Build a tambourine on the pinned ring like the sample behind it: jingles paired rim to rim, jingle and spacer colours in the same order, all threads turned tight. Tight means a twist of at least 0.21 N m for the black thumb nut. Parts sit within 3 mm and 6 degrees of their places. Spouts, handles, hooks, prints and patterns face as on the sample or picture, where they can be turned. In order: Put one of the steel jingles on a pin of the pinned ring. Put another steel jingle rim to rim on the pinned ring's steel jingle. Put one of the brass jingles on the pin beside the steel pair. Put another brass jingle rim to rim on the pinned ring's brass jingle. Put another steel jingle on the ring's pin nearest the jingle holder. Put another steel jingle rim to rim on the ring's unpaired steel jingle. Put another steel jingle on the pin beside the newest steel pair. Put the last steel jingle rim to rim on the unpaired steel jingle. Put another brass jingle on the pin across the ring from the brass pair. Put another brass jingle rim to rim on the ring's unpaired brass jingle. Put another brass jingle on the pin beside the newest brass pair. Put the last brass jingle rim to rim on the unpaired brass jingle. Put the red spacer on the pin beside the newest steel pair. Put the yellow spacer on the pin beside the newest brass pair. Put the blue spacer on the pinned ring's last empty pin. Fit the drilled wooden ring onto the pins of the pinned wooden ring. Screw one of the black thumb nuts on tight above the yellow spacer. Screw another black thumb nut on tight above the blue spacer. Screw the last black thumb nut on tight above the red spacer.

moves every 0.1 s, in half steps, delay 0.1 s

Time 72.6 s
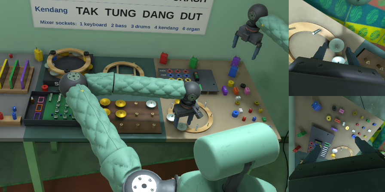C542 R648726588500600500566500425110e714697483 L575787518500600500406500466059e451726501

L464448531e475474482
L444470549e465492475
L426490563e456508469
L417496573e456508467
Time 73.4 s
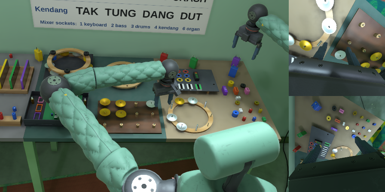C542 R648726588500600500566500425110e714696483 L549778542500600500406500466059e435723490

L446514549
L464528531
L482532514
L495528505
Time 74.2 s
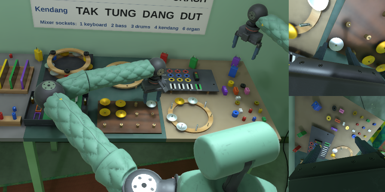C542 R648726588500600500566500425110e714696483 L538785551500600500406500466059e430727486

hold
hold
hold
L502500499
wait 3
L502510499
L502520499
L501526496
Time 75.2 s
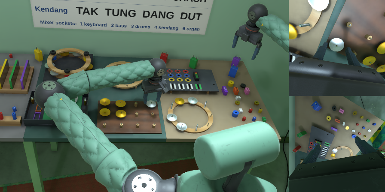C542 R648726588500600500566500425110e714696483 L539786551500600500406500466059e430727486

L501522496
L500512498
hold
L500500498
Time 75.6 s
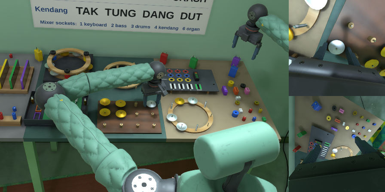C542 R648726588500600500566500425110e714696483 L539790551500600500406500466059e430729486

L501500496500500500485
hold
hold
hold
L500498498
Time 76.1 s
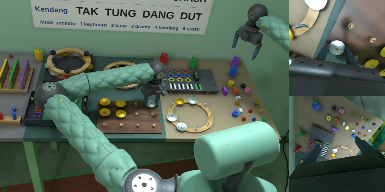C542 R648726588500600500566500425110e714696483 L539790551500600500406500466048e430729486

L500484498500500500494
L502466499e509480506
L510450490
L523444479
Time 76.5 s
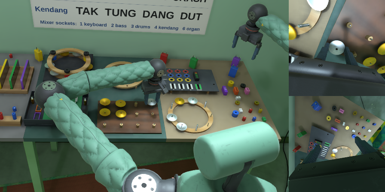C542 R648726588500600500566500425110e714696483 L539785551500600500406500466048e430727486

L544458459
L563478443
L578492430
L581498424e541490534
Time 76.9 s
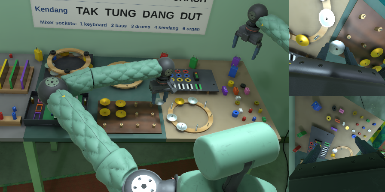C542 R648726588500600500566500425110e714696483 L549778542500600500406500466048e433723488

L584502423e547490537
L583502425e554494541
L581506426e558500542
L568510436e551502536
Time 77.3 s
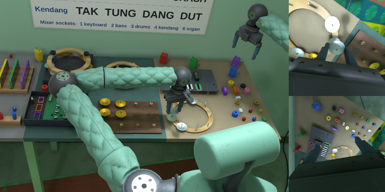C542 R648726588500600500566500425110e714696483 L566778526500600500406500466048e442721495

L550528452e541508528
L530542470e527516518
L514542485e514524511
L503528495
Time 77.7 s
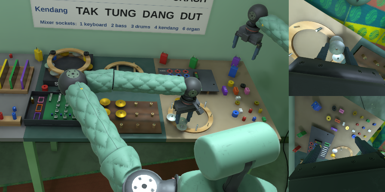C542 R648726588500600500566500425110e714696483 L575784518500600500406500466048e450722501

L500518498
L500510498
L500504500
hold
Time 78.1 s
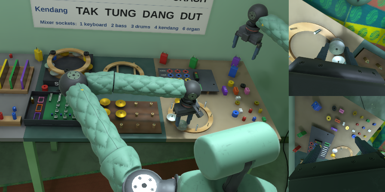C542 R648726588500600500566500425110e714696483 L575787518500600500406500466048e451725501

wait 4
L499500498
hold
hold
hold
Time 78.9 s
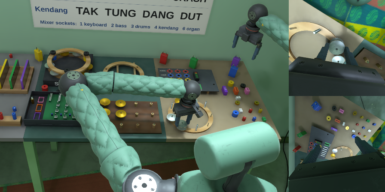C542 R648726588500600500566500425110e714696483 L575787518500600500406500466048e451725501

L500504498
L502506499
L502508499
L500510498
L500512498
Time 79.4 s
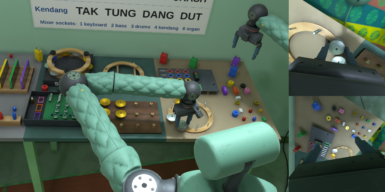C542 R648726588500600500566500425110e714696483 L575789518500600500406500466048e451725501

L500510498
L500510498
L499510496
L499508496500500500512
